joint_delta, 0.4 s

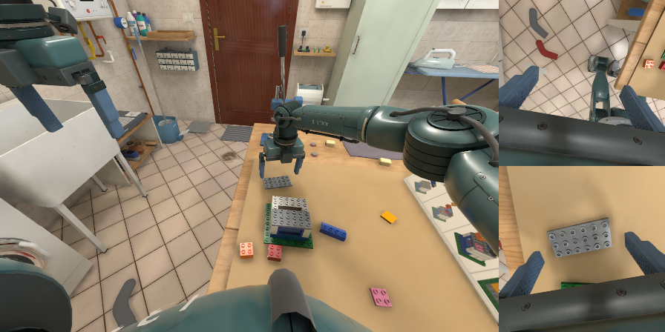R joints 95 1 -114 52 -71 74 29, 571 -13 63, 1 1 -100, 32 -95 0, 110. L joints -6 121 32 113 128 -98 36, 333 328 336, 0 0 -100, 0 -100 0, 110. Torso joints 372. Base. Camera 112 14 487, 74 12 -66, 16 -99 0

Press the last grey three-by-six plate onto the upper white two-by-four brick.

R474488489488488481503500 B500500500
